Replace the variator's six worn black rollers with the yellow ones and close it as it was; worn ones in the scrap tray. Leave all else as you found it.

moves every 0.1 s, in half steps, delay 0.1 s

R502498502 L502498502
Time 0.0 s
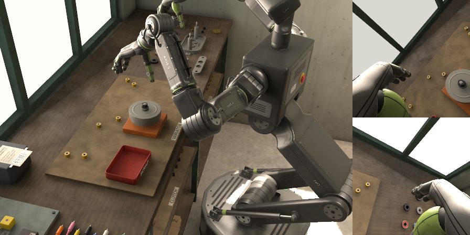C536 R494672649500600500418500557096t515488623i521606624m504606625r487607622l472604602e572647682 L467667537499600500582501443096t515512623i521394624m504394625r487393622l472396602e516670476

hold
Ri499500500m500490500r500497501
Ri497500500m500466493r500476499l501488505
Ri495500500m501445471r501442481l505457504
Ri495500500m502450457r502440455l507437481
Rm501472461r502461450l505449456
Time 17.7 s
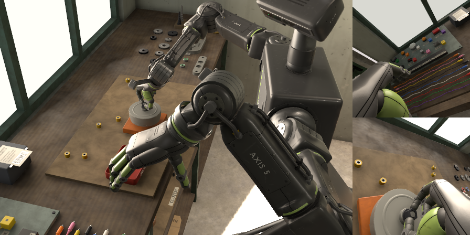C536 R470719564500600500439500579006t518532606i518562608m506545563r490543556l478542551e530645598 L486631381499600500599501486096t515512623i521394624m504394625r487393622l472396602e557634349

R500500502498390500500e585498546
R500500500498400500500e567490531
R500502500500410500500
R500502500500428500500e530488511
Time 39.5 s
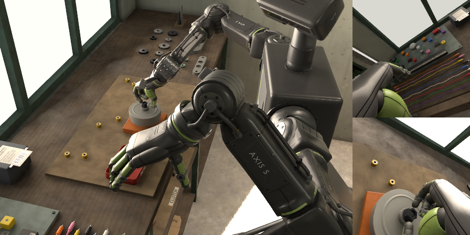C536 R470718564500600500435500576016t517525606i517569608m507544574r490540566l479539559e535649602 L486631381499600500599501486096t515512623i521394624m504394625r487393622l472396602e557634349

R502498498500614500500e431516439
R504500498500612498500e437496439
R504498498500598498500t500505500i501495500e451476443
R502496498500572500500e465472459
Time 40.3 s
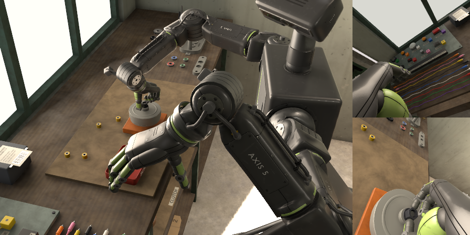C536 R470719563500600500551500586008t517530606i518563608m507544574r490540566l479539559e515646583 L486631381499600500599501486096t515512623i521394624m504394625r487393622l472396602e557634349

R500498502500494500500t500503500
R500500502500486500500t500502500i500499499e500484498
R502498502500468500500t501502499i501495498r500501499
R504498504500436500500t501505497i502492496m500500497r500500497l500500498
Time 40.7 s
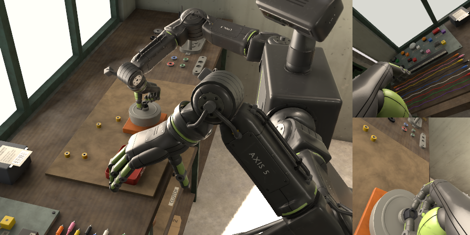C536 R470719563500600500547500588007t517532607i518564608m507544574r490540566l479539559e515645583 L486631381499600500599501486096t515512623i521394624m504394625r487393622l472396602e557634349

R504498504498408500500t501508496i502489495l501500497
R502498504498394500500m500500497r500500497
R500498504500388500500t501510496m500500497r500500497l501501497
R500498502500386500500i502490496m500500497r500500497e571488563
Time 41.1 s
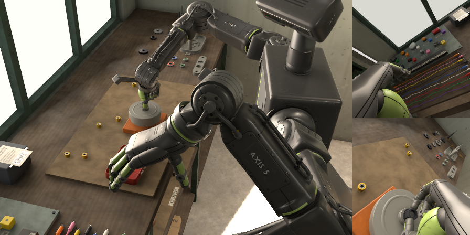C536 R470719564500600500486500599006t518531606i518562607m507544571r490540563l479539557e522641591 L486631381499600500599501486096t515512623i521394624m504394625r487393622l472396602e558633349

R502498502498386500500t501510495m500500497r500500497l500500498
R500498502498386500500m500500497r500500497l500500498e595512564
R500498502500390500500
R500498502500404500500m500500497r500501498l500501498
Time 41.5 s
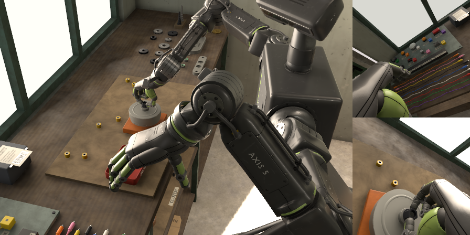C536 R470718565500600499415501553006t518532606i519562608m507544567r491540560l479540554e540641604 L486631381499600500599501486096t515512623i521394624m504394625r487393622l472396602e557634349

R502498500500414500500
R502500500498424500500i501490495m500500497r499501498l500501498
R502500500498436500500e512486502
R502500500500446498500
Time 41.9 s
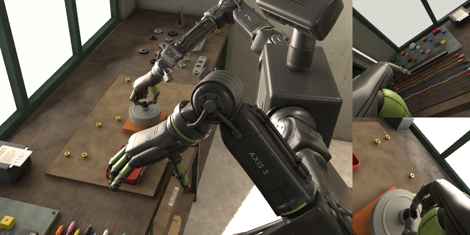C536 R470718565500600500401500484006t518532606i518562608m507544564r490541557l479541552e552640610 L486631381499600500599501486096t515512623i521394624m504394625r487393622l472396602e557634349

R502500500500448498500m500501499r500502499l500501499
R500500502500448500500e504518504
R500500502500446500500e504538506
R502500502500444500500
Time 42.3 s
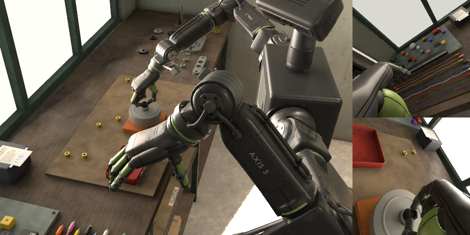C536 R469718565500600500413500451006t518532606i518562608m507545562r490542556l478542551e552641610 L486631381499600500599501486096t515512623i521394624m504394625r487393622l472396602e557634349

R502500502500442500500
R500500500500436500500
R500500500500422500500
R500500500500406500500
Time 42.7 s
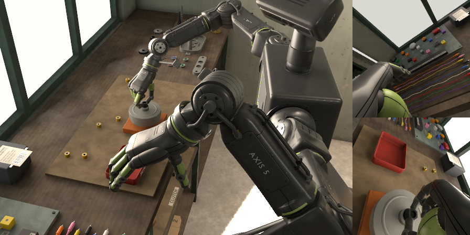C536 R469718564500600500448500415006t518532606i518562608m507545562r490543556l478542551e546648608 L486631381499600500599501486096t515512623i521394624m504394625r487393622l472396602e557634349

R500500500500394498500e419518456
R500500500500388498500
R502500500500384500500e407506432
R502498500500384500500
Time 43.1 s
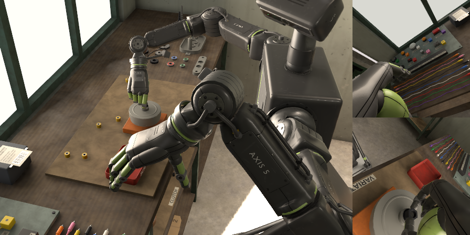C536 R469718564500600500513500401006t518532606i518562608m507545562r490543556l478542551e533652600 L486631381499600500599501486096t515512623i521394624m504394625r487393622l472396602e557634349

R502498500500386500500
R502498500500384500500e436498429
R504498500502384500500
R504498500502388500500t500508497i502491496
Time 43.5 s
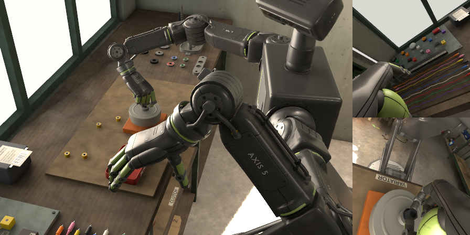C536 R469718563500600499584500446006t518532606i518562608m507545562r490543556l478542551e517652585 L486631381499600500599501486096t515512623i521394624m504394625r487393622l472396602e557634349

R502498500502410500500t500503498i501496498e479484472
R502498502502436500500t500499500i500501500
R502498502502464500500t500497500i499503500
Rt499495501i499505500
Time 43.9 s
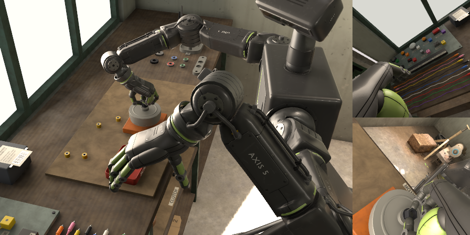C536 R470718563500600499600500510007t519531606i518562608m507545562r490543556l478542551e512649579 L486631381499600500599501486096t515512623i521394624m504394625r487393622l472396602e557634349

Rt499493501i499507500m500499504r500500503l500499503
Rt499496500i500505500m500498507r500499504
Ri500502499m500498508r500498507l501498506
R502498502500516502500m500500507l500499503
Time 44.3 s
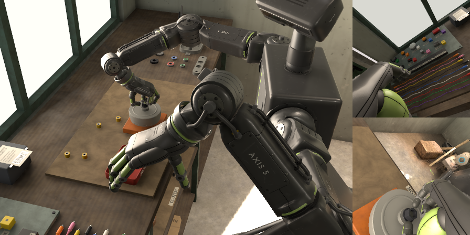C536 R470718563500600500599500516017t518525607i517569608m507544566r490542558l478541553e512649579 L486631381499600500599501486096t515512623i521394624m504394625r487393622l472396602e557634349

R500498502500536502500m499501505r500500504
R500500504500564500500r500500502l500500502
R500500504500590500500r500500502e514512522
R502500504500606500500m500500501
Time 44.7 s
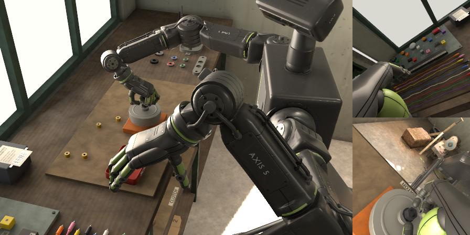C536 R469718563500600500599500488016t517525606i517569607m506544573r490541564l478540556e513651580 L486631381499600500599501486096t515512623i521394624m504394625r487393622l472396602e557634349

R502498502500610502500r500500502l500500502
R502498504500612502500e557498567
R502498504500614502500
R502498504500614502500l501499501
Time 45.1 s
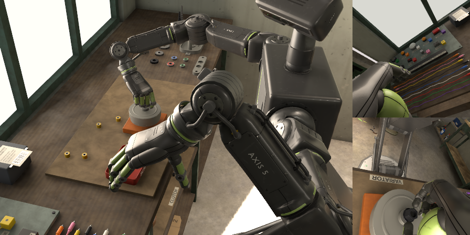C536 R469718564500600500560500420016t517525606i517569607m506544574r490541566l478540559e522652591 L486631381499600500599501486096t515512623i521394624m504394625r487393622l472396602e557634349

R502498502500612502500e587488566
R502496502500610502500
R504498502500604502500
R504498500498592502500e567480531
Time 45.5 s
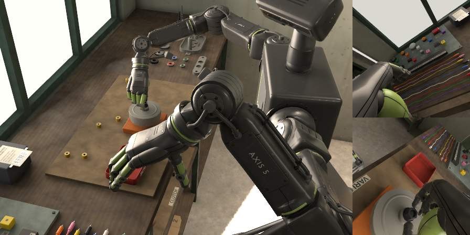C536 R469718564501600501479501402016t517525606i517569607m506544574r490541566l479539560e540650605 L486631381499600500599501486096t515512623i521394624m504394625r487393622l472396602e557634349

R504498498498574502500
R502498500500564502500e528468509
R502498500500562500500
R504496500500558500500e518486506
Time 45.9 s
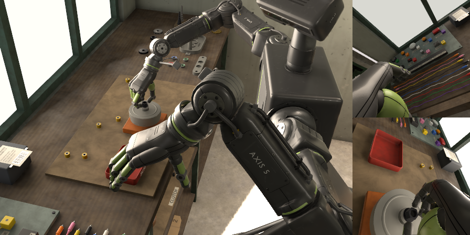C536 R469718565500600500428500431016t517525606i517569607m506544574r490541566l479539560e551645609 L486631381499600500599501486096t515512623i521394624m504394625r487393622l472396602e557634349

R504498500500558500500e518508508
R504500500500558500500e512522506
R502498502500558500500
R500498502502566500500
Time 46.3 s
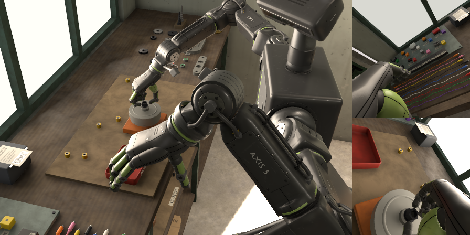C536 R470718564501600500405501468016t517525606i517569607m506544574r490541566l479539560e554645611 L486631381499600500599501486096t515512623i521394624m504394625r487393622l472396602e557634349

R500496502502574502500
R500498500502580502500
R500498500500594502500
R500498500500606502500
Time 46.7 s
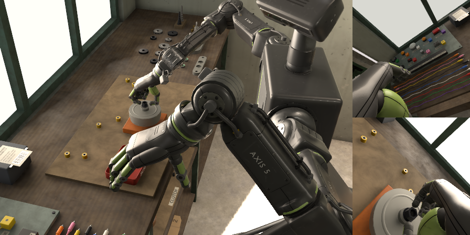C536 R470718565501600500402500520016t517525606i517569607m506544574r490541566l479539560e550647609 L486631381499600500599501486096t515512623i521394624m504394625r487393622l472396602e558633349

R502500498500612500500
R502500498502614498500e407506442
R502500498502614498500
R500498498502614500500
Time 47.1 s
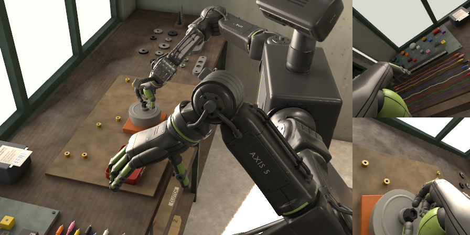C536 R470718564500600499448500585016t517525606i517569607m506544574r490541566l479539560e532650600 L486631381499600500599501486096t515512623i521394624m504394625r487393622l472396602e557634349

R502502498500612498500e435500439
R504500498500604498500t500505500i500496501e447468439
R502494500502582500500e461466453
R500494500502556502500i500495500
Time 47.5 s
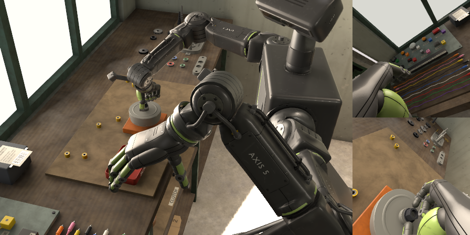C536 R470718563500600500535500594014t517527607i517567608m506544574r490541566l479539560e516647585 L486631381499600500599501486096t515512623i521394624m504394625r487393622l472396602e558633349

R502500502500528500500t500502500i501495500
Ri501494500
Rt500501500i500500499
Rt500503500
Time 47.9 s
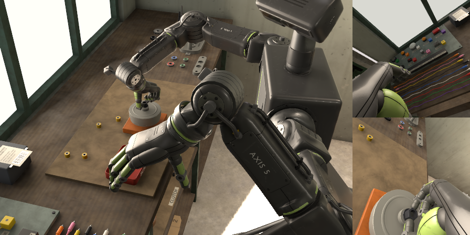C536 R470718563500600500552499585008t517530607i518563608m506544574r490541566l479539560e515648583 L486631381499600500599501486096t515512623i521394624m504394625r487393622l472396602e558633349

R502498500500488500500t500504500
R502498502500470500500t501502499i501495499m500500499r500500499l500500499
R502498504498438500500t501504497i502490497m500500497r500500497l500500498
R502498504498408500500t501507495i502488495l501500497e533476537
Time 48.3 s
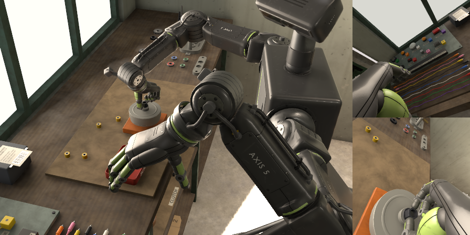C536 R470718563500600500542499591007t518532607i518564607m506544574r490541566l479539560e516647584 L486631381499600500599501486096t515512623i521394624m504394625r487393622l472396602e558633349

R502498504498390502500m500500497r500500497
R502498502500386500500t501510496m500500497r500500497l501501497e559478557
R502498502500382500500i502490496m500500497
R500498502498382500500m500500497r500500497l500500498e585486562
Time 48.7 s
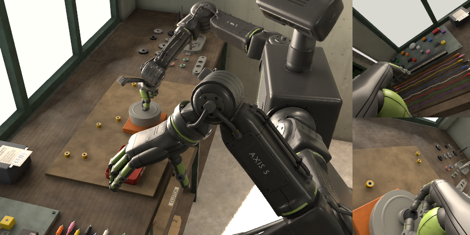C536 R470718564500600500467500594006t518531606i518561607m506544570r490541563l479539556e526643594 L486631381499600500599501486096t515512623i521394624m504394625r487393622l472396602e557634349

R502498502498382500500t501510495m500500497r500500497l500500498
R502498502500384500500
R502498502500402500500m500500497r500501497l500501498e567498531
R502500500500416500500
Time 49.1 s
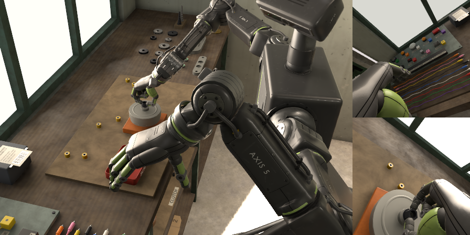C536 R470718565500600500406500534006t518532607i518561608m506544566r491540559l479540554e545642607 L486631381499600500599501486096t515512623i521394624m504394625r487393622l472396602e557634349

R502500500498424498500
R502500500498434498500m500501498r499501498l500501499
R502500500498444500500
R502500502500448500500
